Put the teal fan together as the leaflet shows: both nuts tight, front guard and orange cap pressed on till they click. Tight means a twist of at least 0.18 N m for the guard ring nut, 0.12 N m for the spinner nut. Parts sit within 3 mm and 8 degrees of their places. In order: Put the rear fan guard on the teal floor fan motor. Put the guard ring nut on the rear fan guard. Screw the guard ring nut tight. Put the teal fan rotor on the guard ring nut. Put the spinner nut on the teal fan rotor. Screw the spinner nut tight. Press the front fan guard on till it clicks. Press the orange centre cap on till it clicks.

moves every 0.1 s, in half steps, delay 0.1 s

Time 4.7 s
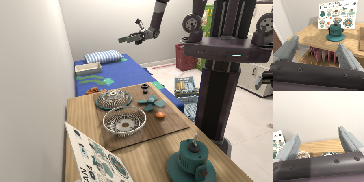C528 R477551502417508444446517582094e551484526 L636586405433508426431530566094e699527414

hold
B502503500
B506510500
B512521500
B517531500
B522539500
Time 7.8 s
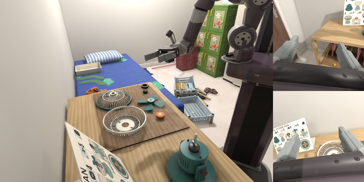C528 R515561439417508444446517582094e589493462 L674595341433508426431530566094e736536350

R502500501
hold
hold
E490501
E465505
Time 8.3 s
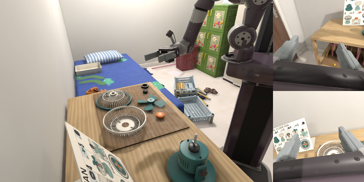C528 R515561439417508444446517582094e589493462 L674595341433508426431530566094e736536350

E434509
E412513
E412513
E434510
hold
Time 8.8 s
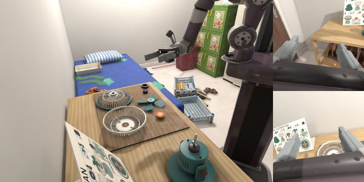C528 R515561439417508444446517582094e589493462 L674595341433508426431530566094e736536350

hold
hold
hold
hold
hold
R499500496500498498460
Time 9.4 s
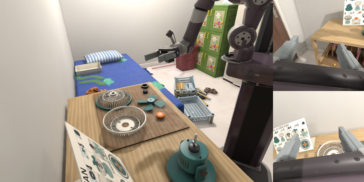C528 R515561439417508444446517582094e589493462 L674595341433508426431530566094e736536350

R491512479507494496460e486498497
R481526460514488491460e476502490
R475544449520482486500e470508487
R476558447522480485500e466514486
R478566452524478485500e460518486
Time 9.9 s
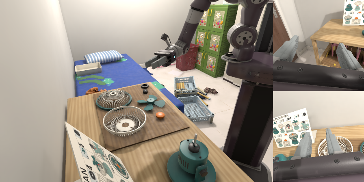C528 R511568430425520437439513578036e584494460 L674596341433508426431530566094e736537350

R482574455526478486500
R485580459530480486500
R486584464531480489500
R487588466533478491500
R489594469535478492500
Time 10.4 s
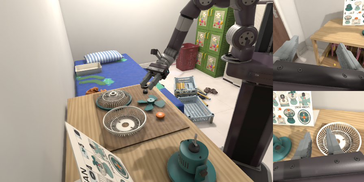C528 R506592417444548432423501564036e570503454 L673595341433508426431530566094e736536350

R491596475534480494500
R493592478534482496500
R493574484529484499500
R496554489522488501500
R501528496
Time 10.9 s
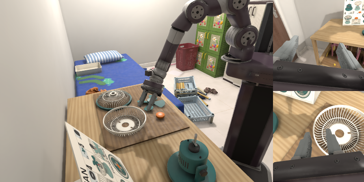C528 R503613411456566439414489550036e562513449 L673596341433508426431530566094e736536350

R502508500504500501500
hold
hold
hold
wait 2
R502496500
